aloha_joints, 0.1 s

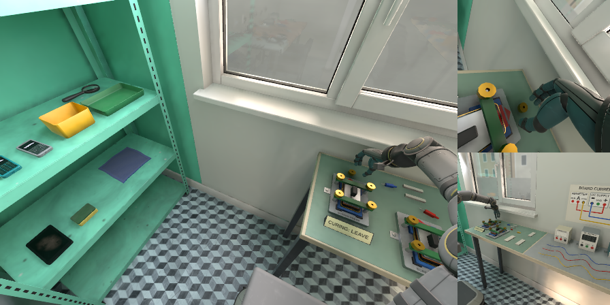R joints 34 36 31 78 6 40 -43, 609 -49 75, 0 -1 -100, 90 44 -1, 38, tips 13 14 104, 18 64 105, 3 65 106. Torso joints 441. Base. Head 26 45. Camera 12 194 593, 63 31 -71, 44 -90 0
[0.599, 0.633, 0.550, 1.358, 0.102, 0.707, -0.745, 0.47, 0.013, 0.014, 0.104, 0.018, 0.064, 0.105, 0.003, 0.065, 0.106, 0.441, 0.000, 0.000, 0.000, 0.459, 0.794]

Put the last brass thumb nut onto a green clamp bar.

[0.584, 0.798, 0.588, 1.219, 0.087, 0.758, -0.893, 0.48, 0.013, 0.014, 0.104, 0.018, 0.065, 0.105, 0.003, 0.065, 0.105, 0.441, 0.000, 0.000, 0.000, 0.457, 0.794]
